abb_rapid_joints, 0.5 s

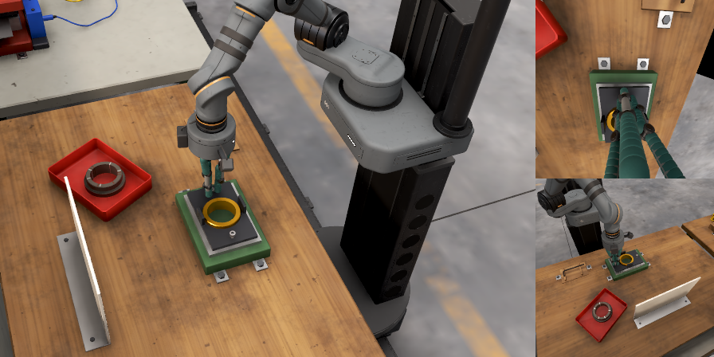R joints 60 -90 39 96 -14 54 62, 480 66 69, -1 0 -100, -72 -70 1, 12. Torso joints 782. Base. Camera 820 1041 1209, -30 -61 -73, -92 38 6
MoveAbsJ [59.6,-90.2,38.5,95.7,-14.2,53.8,62.1], vmax, fine, tool0;
g_MoveTo 12.0;
Set_torso [781.6];
Set_base [0.0,0.0,0.0];

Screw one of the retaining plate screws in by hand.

MoveAbsJ [61.4,-92.1,39.4,93.9,-15.0,55.0,126.1], vmax, fine, tool0;
g_MoveTo 6.5;
